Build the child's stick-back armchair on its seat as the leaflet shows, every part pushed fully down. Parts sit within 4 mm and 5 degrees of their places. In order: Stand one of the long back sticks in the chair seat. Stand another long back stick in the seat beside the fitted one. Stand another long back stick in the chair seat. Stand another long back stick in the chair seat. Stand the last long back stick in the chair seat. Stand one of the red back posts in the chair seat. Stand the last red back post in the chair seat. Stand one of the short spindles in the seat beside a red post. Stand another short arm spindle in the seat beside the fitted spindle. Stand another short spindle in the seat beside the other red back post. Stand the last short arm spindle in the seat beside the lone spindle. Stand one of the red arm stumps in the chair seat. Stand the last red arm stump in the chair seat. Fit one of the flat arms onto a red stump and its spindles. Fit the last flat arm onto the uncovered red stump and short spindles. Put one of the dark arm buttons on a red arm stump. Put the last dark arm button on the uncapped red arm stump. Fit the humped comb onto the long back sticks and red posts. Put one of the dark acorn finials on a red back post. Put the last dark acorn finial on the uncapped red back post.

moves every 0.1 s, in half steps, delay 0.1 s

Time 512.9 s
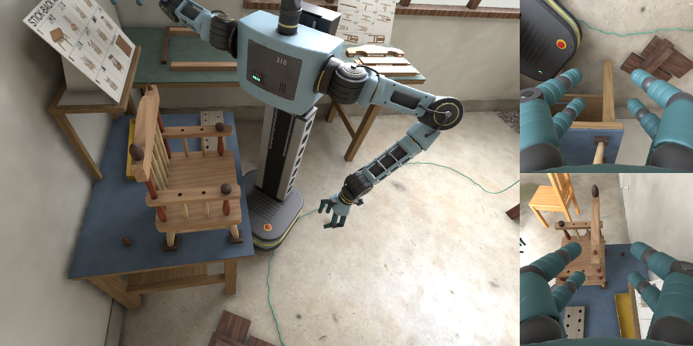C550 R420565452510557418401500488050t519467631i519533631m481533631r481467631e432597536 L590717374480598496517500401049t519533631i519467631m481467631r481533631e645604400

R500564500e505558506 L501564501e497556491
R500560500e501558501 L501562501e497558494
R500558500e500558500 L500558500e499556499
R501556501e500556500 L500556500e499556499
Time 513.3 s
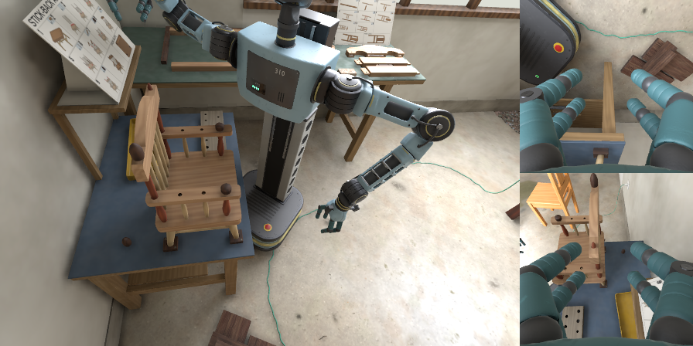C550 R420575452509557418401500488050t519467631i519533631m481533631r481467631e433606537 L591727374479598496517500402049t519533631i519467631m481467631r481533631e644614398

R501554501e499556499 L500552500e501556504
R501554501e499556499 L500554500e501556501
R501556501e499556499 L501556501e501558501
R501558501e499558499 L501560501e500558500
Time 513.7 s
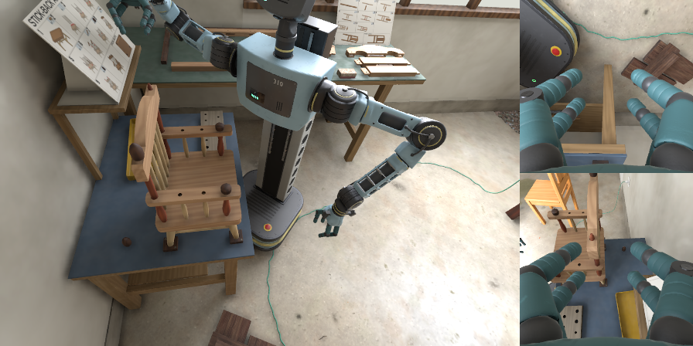C550 R420584452510557418401500488050t519467631i519533631m481533631r481467631e433616537 L591736374480598496517500402049t519533631i519467631m481467631r481533631e644623398

R500556500e499558499 L500556500e501558504
R500556500e500556500 L500556500e499556499
R500554500e500554500 L500554500e500554500
R501554501e500554500 L501554501e500554500
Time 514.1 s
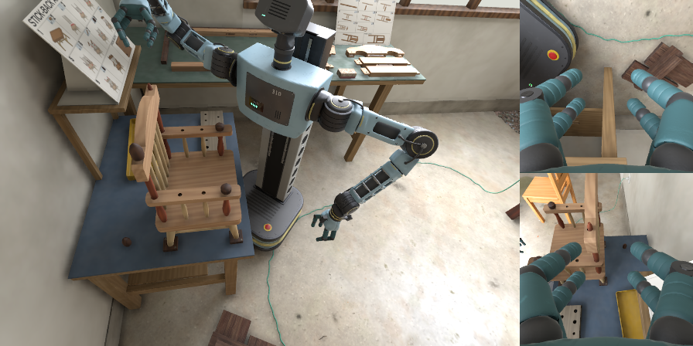C550 R420594452510557418401500488050t519467631i519533631m481533631r481467631e433625537 L591746374480598496517500402049t519533631i519467631m481467631r481533631e644632398

R501554501e500556500 L500556500e500556500
R501556501e500556500 L500558500e499556499
R500556500e499556499 L500556500e501558504
R500556500e499556499 L500554500e501558504
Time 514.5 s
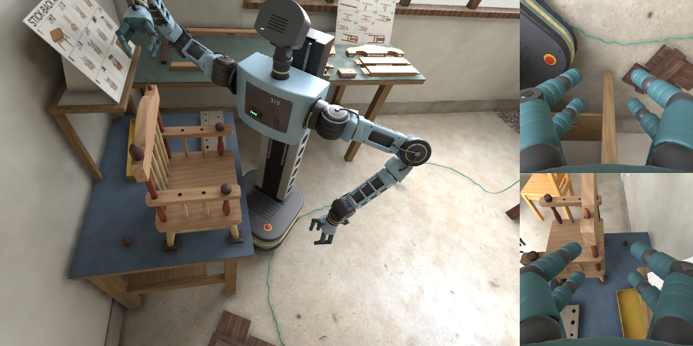C550 R420603452510557418401500488050t519467631i519533631m481533631r481467631e433634537 L591755374480598496517500402049t519533631i519467631m481467631r481533631e644641398

R500554500e497556497 L501554501e503556506
R501558501e500558500 L501558501e500556500
R501560501e501558501 L501560501e499556496
R501556501e500556500 L500556500e500556500
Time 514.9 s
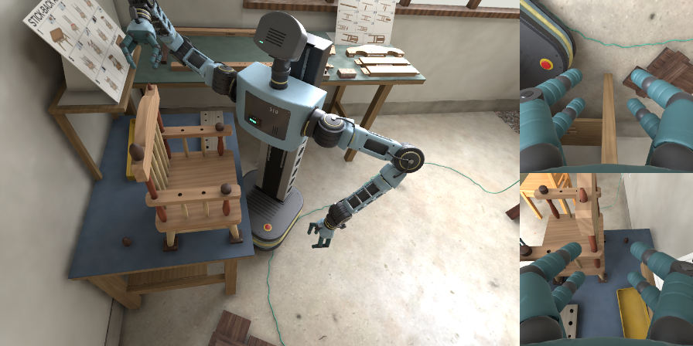C550 R420612452510557418401500488050t519467631i519533631m481533631r481467631e433643537 L591764375480598496517500402049t519533631i519467631m481467631r481533631e644651399

R501554501e499554499 L500554500e501556501
R500554500e499556499 L500556500e501558501
R500560500e500558500 L500560500e499558499
R500558500e499558499 L500558500e500558500
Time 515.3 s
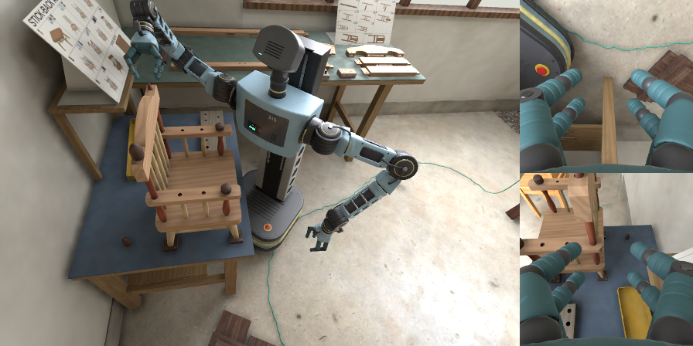C550 R420621452510557418401500488050t519467631i519533631m481533631r481467631e433653537 L591773375480598496517500402049t519533631i519467631m481467631r481533631e644660398

R501552501e496556496 L500552500e503556506
R501542501e489552488 L500542500e507552516
R501532501e490540490 L500532500e505542514
R501522499e495526494 L500522500e503528509
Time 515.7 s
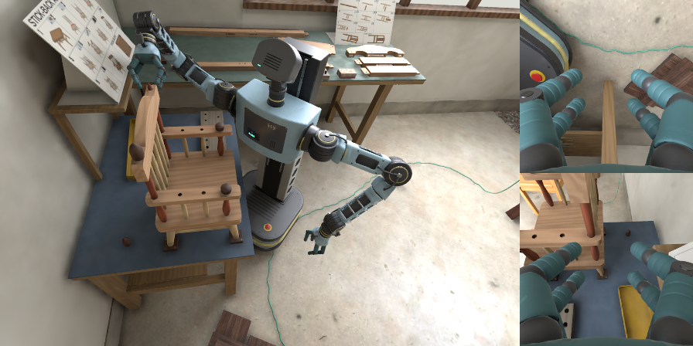C550 R420630452510557418401500488050t519467631i519533631m481533631r481467631e433662536 L591782375480598497517500402049t519533631i519467631m481467631r481533631e644669399

hold
hold
hold
hold
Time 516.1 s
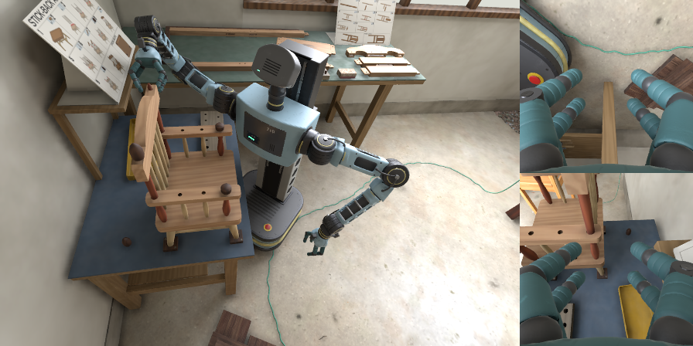C550 R420633452510557418401500488050t519467631i519533631m481533631r481467631e432665535 L591785375480598496517500401049t519533631i519467631m481467631r481533631e645673400

R506520497508510500500
R513542493517520501500
R522564488524530502500
R526580484525534501500
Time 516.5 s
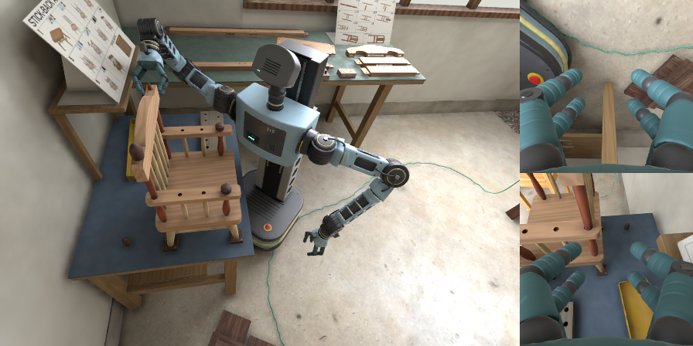C550 R421637451504561421400500495050t519467631i519533631m481533631r481467631e433665536 L591785375480598496517500402049t519533631i519467631m481467631r481533631e645673400

R522598480524536499500
R514614474523536498500
R497622467516532496500
R479624462509526497500
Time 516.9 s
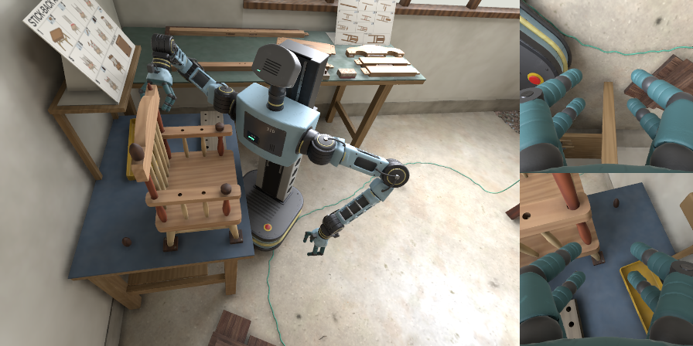C550 R424653448489571430401500515050t519467631i519533631m481533631r481467631e437666541 L591785375480598496517500402049t519533631i519467631m481467631r481533631e645673400

R460622458500518500500e530504524
R446620457494512503500e525504518
R436616455490506504500e516504515
R429612454487502504500
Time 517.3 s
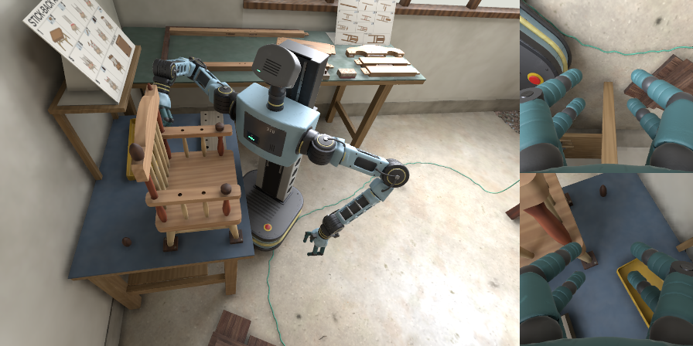C550 R417673441482572432403500525050t519467631i519533631m481533631r481467631e442666545 L591785375480598496517500402049t519533631i519467631m481467631r481533631e645673400

R425608452483500505500
R424606451481496506500
R424604445480494505500
R427602439481492506500
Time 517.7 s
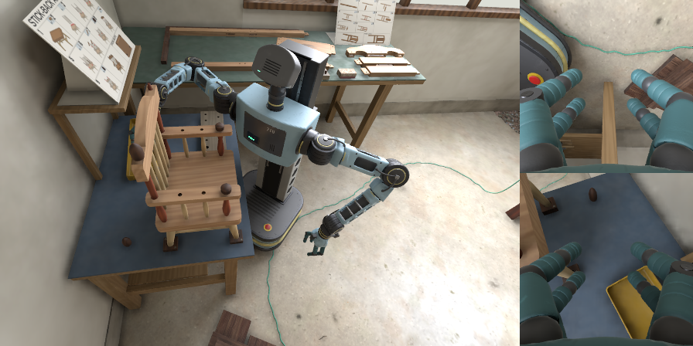C550 R405690432482565426403500524050t519467631i519533631m481533631r481467631e442666544 L591785375480598496517500402049t519533631i519467631m481467631r481533631e645673400

R435596424481490506500
R445586412483488505500
R460570392484488504500
R473552380486486505500
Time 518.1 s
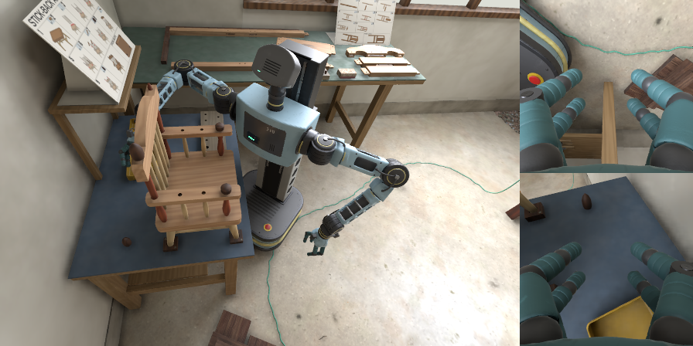C550 R395705419486557419402501517050t519467631i519533631m481533631r481467631e433667536 L591785375480598496517500402049t519533631i519467631m481467631r481533631e645673400

R488536369487486504500
R500524366489484502500
R509516363491482503500
R513510362491480503500e456518377
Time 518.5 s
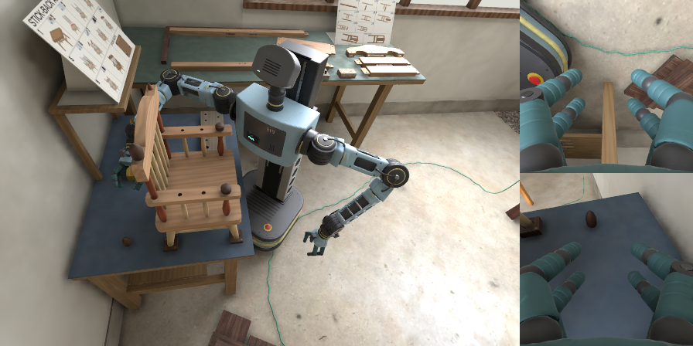C550 R394712398493551414400501508050t519467631i519533631m481533631r481467631e421670519 L590785374480598497517500401049t519533631i519467631m481467631r481533631e645673400

R518508361494478503500
R518508361494478503500
R516508365496476501500
R513514376496476501500
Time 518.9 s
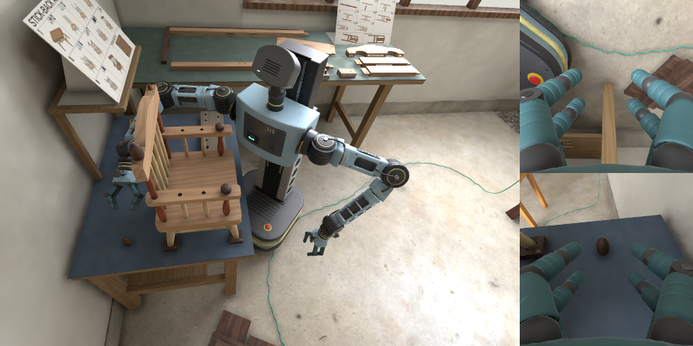C550 R397713375504549413400500496050t519467631i519533631m481533631r481467631e415673499 L590785374480598497517500401049t519533631i519467631m481467631r481533631e645673400

R509522401494480500500
R508530432496486501500
R504524463
R502514485
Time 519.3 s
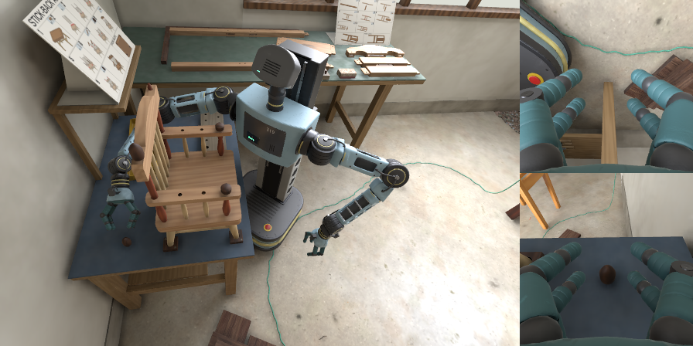C550 R399717360514547413401500484050t519467631i519533631m481533631r481467631e415680480 L591785374480598497517500402049t519533631i519467631m481467631r481533631e645673401

hold
hold
hold
R502516493
R500534486
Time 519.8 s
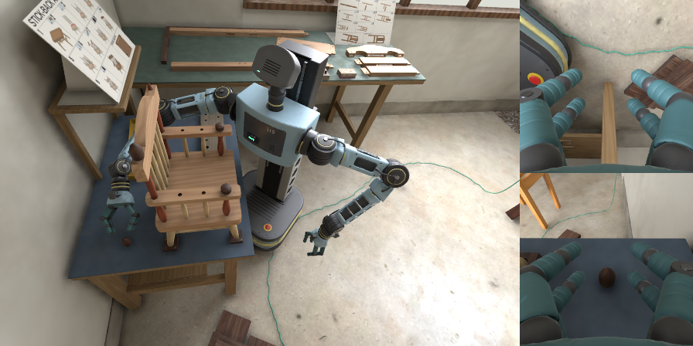C550 R399719358514547413401500484050t519467631i519533631m481533631r481467631e416681478 L591785374480598497517500402049t519533631i519467631m481467631r481533631e645673401

R502548479
R502552479
R504552480
R502546482499500499500
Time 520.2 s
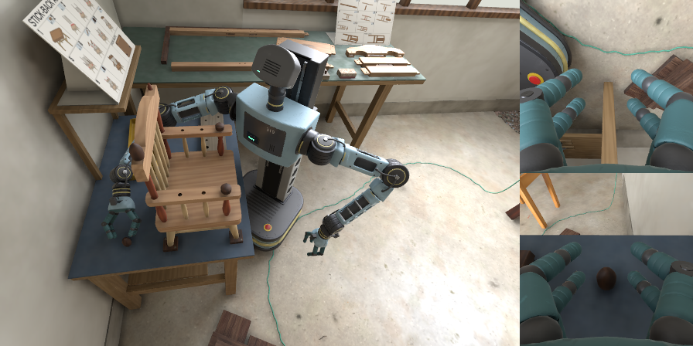C550 R399725355514547413401500484050t519467631i519533631m481533631r481467631e418685474 L591785374480598497517500402049t519533631i519467631m481467631r481533631e645673401

R502532487
hold
hold
Rt500505500i500495500m500495500r500505500
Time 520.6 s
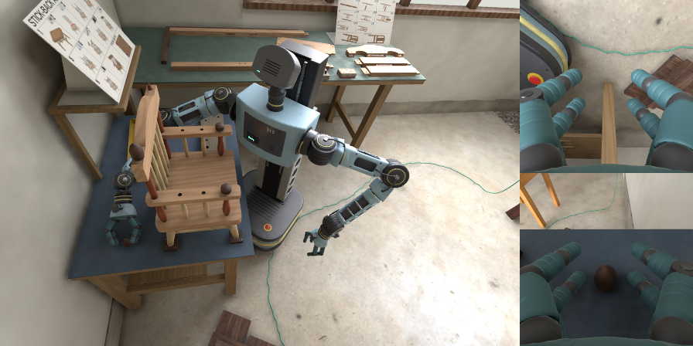C550 R399731353515547413401500483050t519467631i519533631m481533631r481467631e420689470 L591785374480598497517500402049t519533631i519467631m481467631r481533631e645673401

R501500501
Rt500505500i500495500m500495500r500505500
Rt500505500i500495500m500495500r500505500
Rt500505500i500495500m500495500r500505500
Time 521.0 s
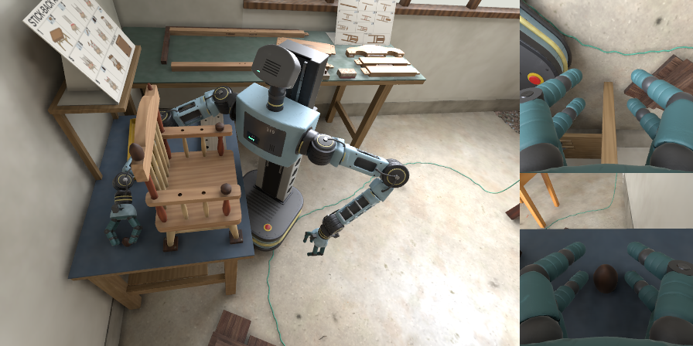C550 R399731353515547413401500484041t519472631i519529631m481529631r481471631e420689470 L591785374480598497517500402049t519533631i519467631m481467631r481533631e645673401

Rt500505500i500495500m500495500r500505500
Rt500505500i500495500m500495500r500505500
Rt500505500i500495500m500495500r500505500
Rt500505500i500495500m500495500r500505500
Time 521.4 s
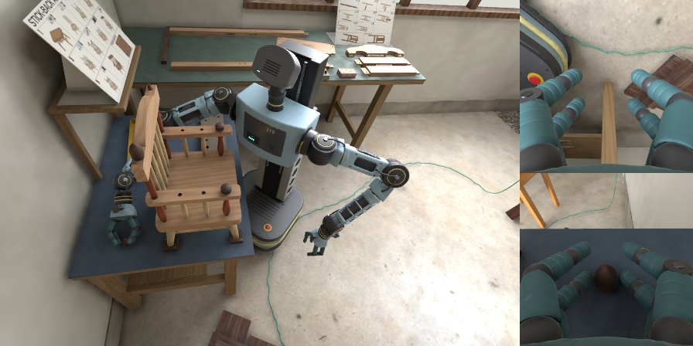C550 R399731353515547413401500484029t519478631i519523631m481523631r481477631e420689470 L591785374480598497517500402049t519533631i519467631m481467631r481533631e645673401

Rt500505500i500495500m500495500r500505500
Rt500505500i500495500m500501500r500500499
Rt500505500i500495500m500501500r500499500
Rt500505500i500495500
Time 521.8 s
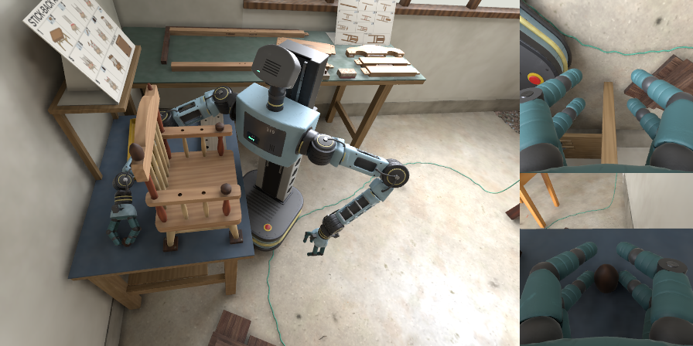C550 R399731353515547413401500484018t519484631i519517631m481521631r481479631e420689470 L591785374480598497517500402049t519533631i519467631m481467631r481533631e645673401

Rt500505500i500495500
Rt500505500i500495500
Rt500505500i500495500r500501500
Rt500505500i500495500
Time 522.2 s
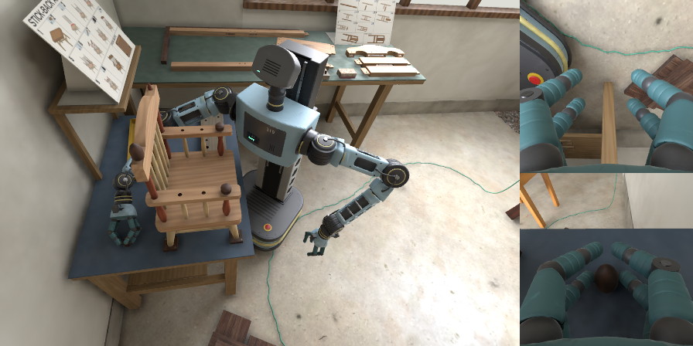C550 R399731353515547413401500484006t519490631i519512631m481522631r481478631e420689470 L591785374480598497517500402049t519533631i519467631m481467631r481533631e645673401

Rt500504500i500495500
Ri500495500
Rt500505497i500493496m500490497r500509497
Rt500507496i500490495m500487496r500512496
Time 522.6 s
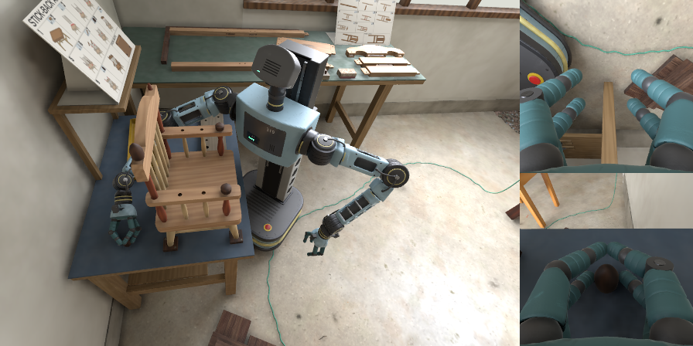C550 R399731353515547413401500484000t519494632i519508632m481522631r481478631e420689470 L591785374480598497517500402049t519533631i519467631m481467631r481533631e645673401

Rt500503498i500497497m500494498r500505498
Ri500497498
hold
Rm500495499r500505499
hold
Rt500502499
Ri500497499
hold
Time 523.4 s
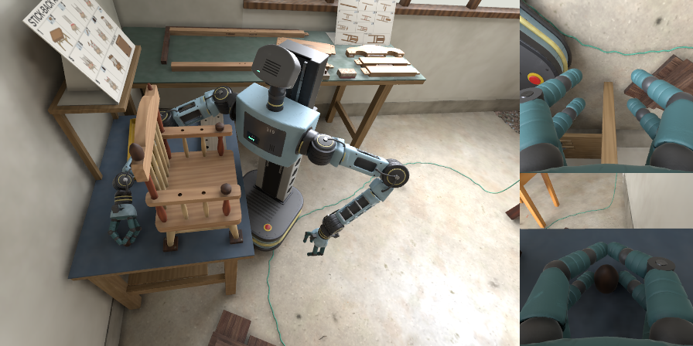C550 R399731353515547413401500484000t519495630i519508631m481521631r481480631e420689470 L591785374480598497517500402049t519533631i519467631m481467631r481533631e645673401

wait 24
Rt500501499
hold
hold
hold
hold
hold
hold
Rt500502500
Rt500503500i500496499
Rt500503499
hold
Ri500496498
hold
R500498503
R500480503t500502499
R500454503i500497499
R498434524500504500500
R495428556500508500500
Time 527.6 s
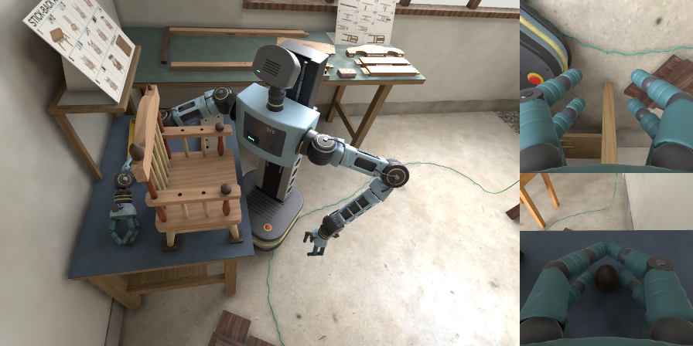C550 R399729353515547413401500484000t519495631i519508630m481521631r481480631e420688471 L591785374480598497517500402049t519533631i519467631m481467631r481533631e645673401

R490432592500512500500e471442607
R486436617500512500500e479442627
R486440628500512500500e491448634
R488444634e504458633
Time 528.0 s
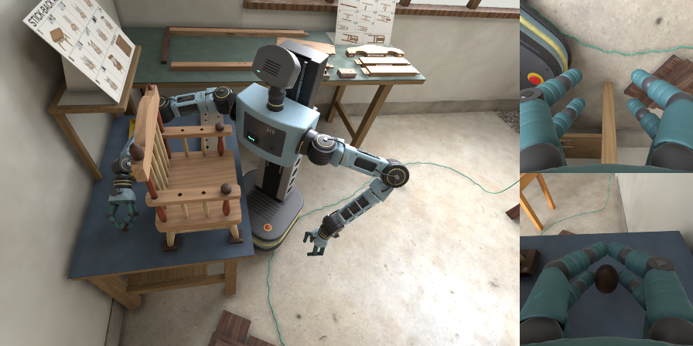C550 R398718364509547412401499490000t519495630i519508631m481521631r481480631e415679485 L591785374479598497517500402049t519533631i519467631m481467631r481533631e645673400

R491444634500506500500
R492446636
R500446634501504499500
R507448636501506499500
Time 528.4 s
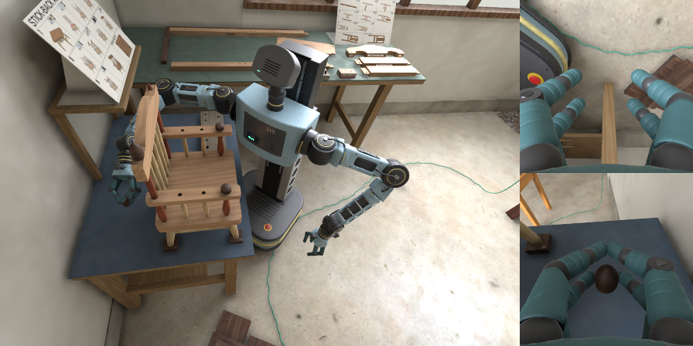C550 R395709386504547412400499495000t519495630i519508631m481521631r481480631e416673507 L591785374479598497517500402049t519533631i519467631m481467631r481533631e645673400

R518446634501508499500
R528446633500510500500
R539442627500510500500
R551440622500508500500
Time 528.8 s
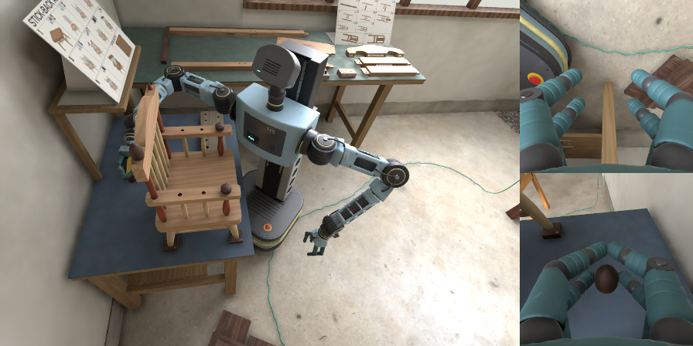C550 R397700408500547412400499500000t519495630i519508631m481521631r481480631e426667527 L591785375480598497517500402049t519533631i519467631m481467631r481533631e645673400

R561432613e604484600
R569426603
R572414592500492497500
R572406580500484497500
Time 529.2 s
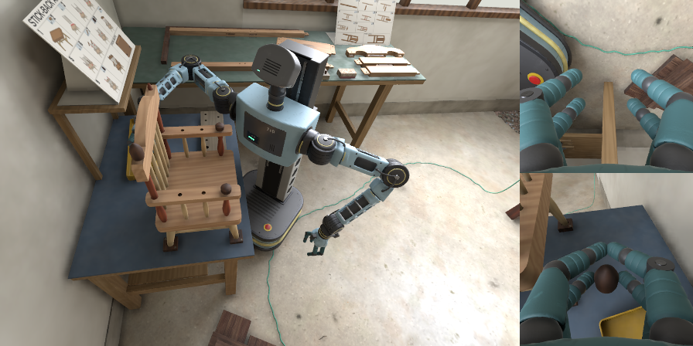C550 R406690427496547412400499504000t519495630i519508631m481521631r481480631e442663544 L591785375480598497517500402049t519533631i519467631m481467631r481533631e645673400

R568396567500476497500
R565386555500472500500
R558376544500472500500
R550368536500472500500
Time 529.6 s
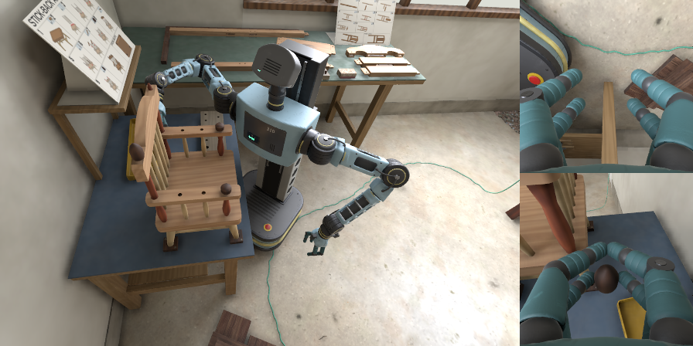C550 R417674439504547412400500495000t519495630i519508631m481521631r481480631e453665551 L591785375480598496517500402049t519533631i519467631m481467631r481533631e645672400

R542364527499474499500
R535360520499474499500
R529356511499478499500
R524354505500480500500
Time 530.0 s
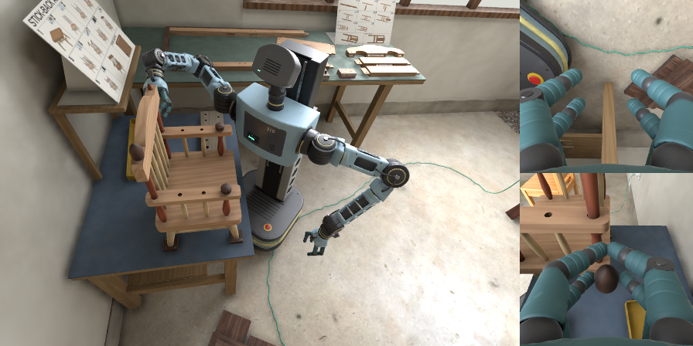C550 R425652444516547413402500481000t519495630i519508631m481521631r481480631e449665549 L591785375480598496517500402049t519533631i519467631m481467631r481533631e645672400

R519354496499486499500e393484409
R516354491497490500500
R512356481497496500500
R508356473497502500500
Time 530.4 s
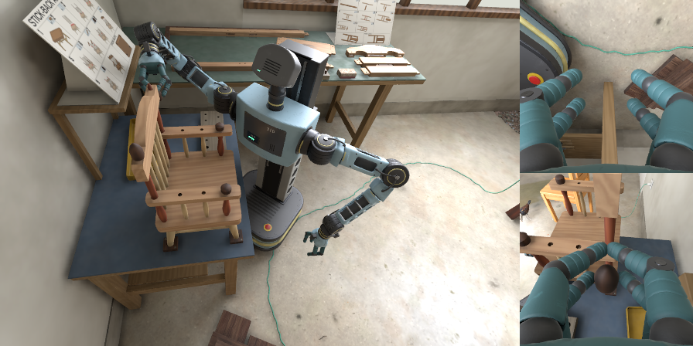C550 R428629445524548415404500473000t519495630i519508631m481521631r481480631e432662535 L591785375480598496517500401049t519533631i519467631m481467631r481533631e645673400

R507360461497510497500
R510362447497518497500
R516376435499526499500
R519394430499532501500
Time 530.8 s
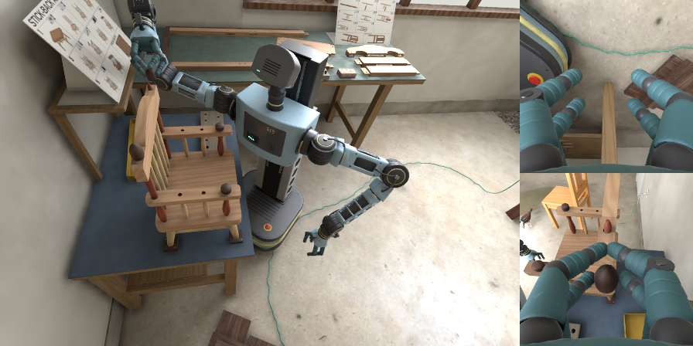C550 R429607439521547414403500476000t519495630i519508631m481521631r481480631e417654505 L590785374480598497517500401049t519533631i519467631m481467631r481533631e645673400

R519424430499534501500
R518450434497534503500
R516480441496532501500
R514506451499532501500
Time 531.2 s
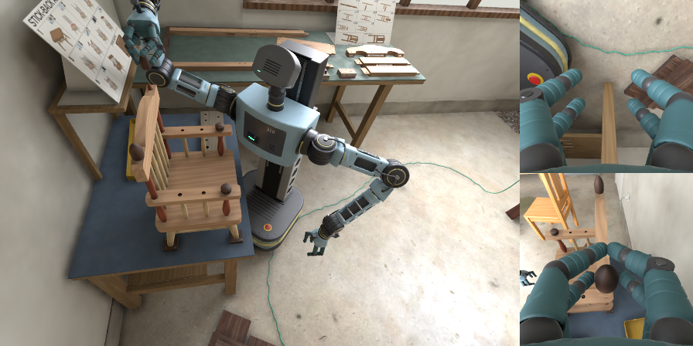C550 R431592428506548412400500493000t519495630i519508631m481521631r481480631e420641491 L591785374480598497517500402049t519533631i519467631m481467631r481533631e645673400

R511528468497526500500
R506544483e489526521
R503540494e491524525
R500526500500502500500
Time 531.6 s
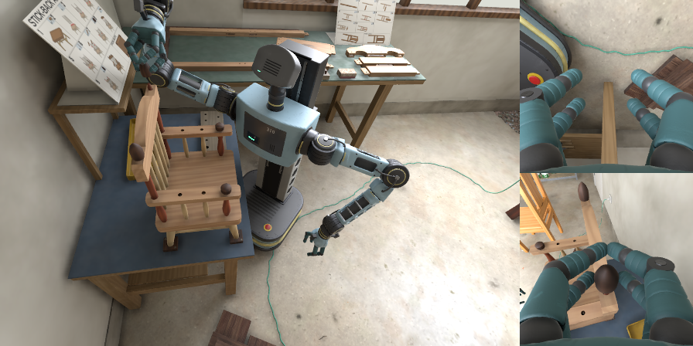C550 R433595421492547412400500509000t519495630i519508631m481521631r481480631e419641490 L591785374480598497517500402049t519533631i519467631m481467631r481533631e645673400

hold
hold
hold
hold
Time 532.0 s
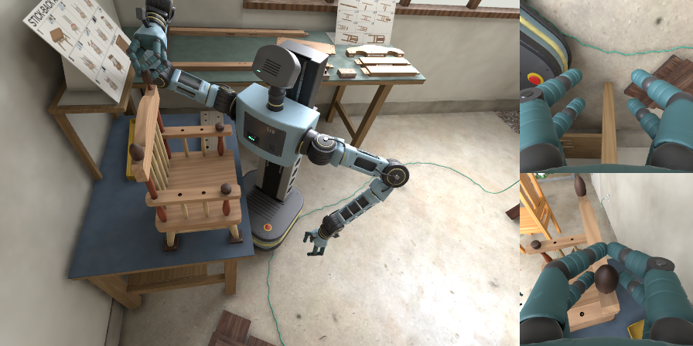C550 R433599421491547412400500510000t519495630i519508631m481521631r481480631e419643492 L591785374480598497517500402049t519533631i519467631m481467631r481533631e645673400

hold
hold
R501498504
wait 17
R500504500
R500510497
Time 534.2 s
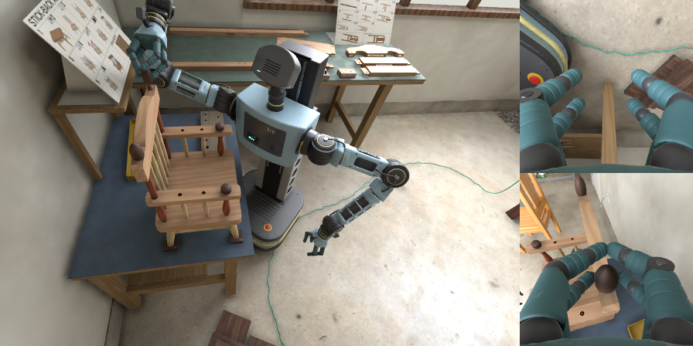C550 R433598421491547412400500510000t519495630i519508631m481521631r481480631e419643492 L591785374480598497517500402049t519533631i519467631m481467631r481533631e645673400

R499512499
R500510500
R500508503
R501508501
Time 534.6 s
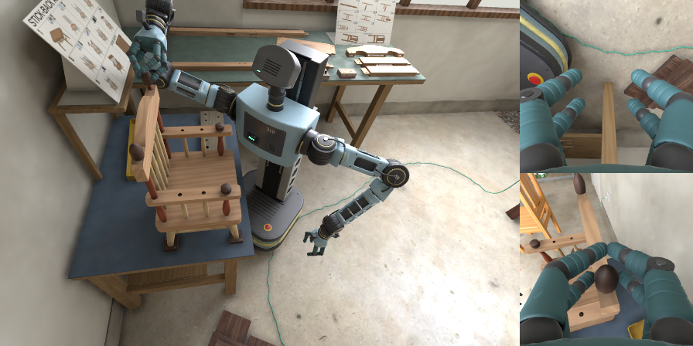C550 R432600420491547412400500510000t519495630i519508631m481521631r481480631e418644493 L591785374480598497517500402049t519533631i519467631m481467631r481533631e645673400

R501508501
R501508501
R500508503
R501508504
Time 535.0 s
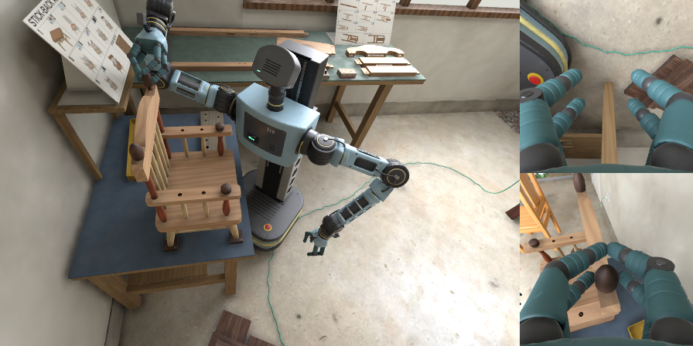C550 R433602420491547412400500510000t519495630i519508631m481521631r481480631e418645494 L591785374480598497517500402049t519533631i519467631m481467631r481533631e645673400

R501510504
R500512503
R501514501
R501514501
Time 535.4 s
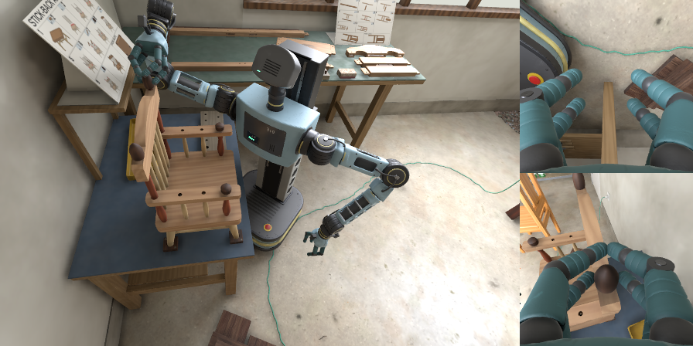C550 R433603420491547412400500510000t519495630i519508631m481521631r481480631e418646495 L591785374480598497517500402049t519533631i519467631m481467631r481533631e645673400

R501510501
hold
hold
hold
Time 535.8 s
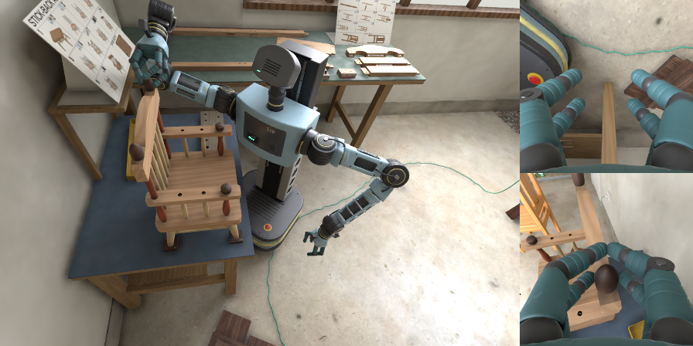C550 R433605420491547412400500510000t519495630i519508631m481521631r481480631e417648496 L591785374480598497517500402049t519533631i519467631m481467631r481533631e645673400

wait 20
Rt500494501i500504500m500499500r500501500
Rt500482501i500516501m500507500r500493500
Rt500476501i500524501m500512500r500488500
Rt500479500i500521500m500511500r500488500
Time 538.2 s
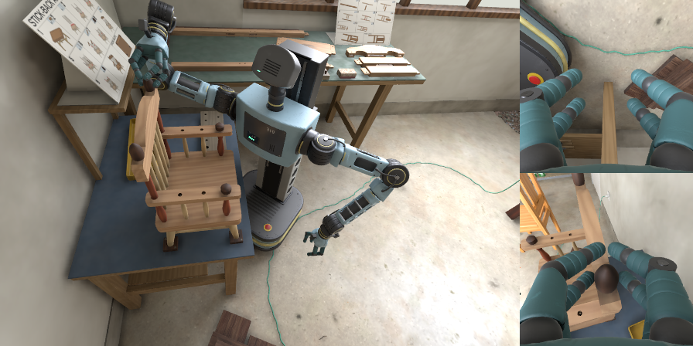C550 R433605420491547412400500510008t519488631i519512631m481522631r481478631e417648496 L591785374480598497517500402049t519533631i519467631m481467631r481533631e645673400

Rr500492500
hold
Rr500499500
R501496504
